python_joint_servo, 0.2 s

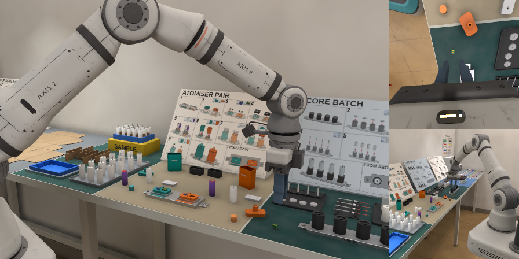R joints 28 41 81 0 58 45, 612 -295 884, 0 0 -100, 96 29 0, 23. Torso joints 429. Base. Camera -61 -696 1208, 68 70 -21, 72 -70 0
arm.servo_j([0.491, 0.724, 1.412, 0.000, 1.007, 0.782])
arm.gripper.move(0.023)
torso.move(0.429)
base.move(0.000, 0.000, 0.000)

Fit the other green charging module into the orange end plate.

arm.servo_j([0.491, 0.761, 1.447, 0.000, 0.936, 0.895])
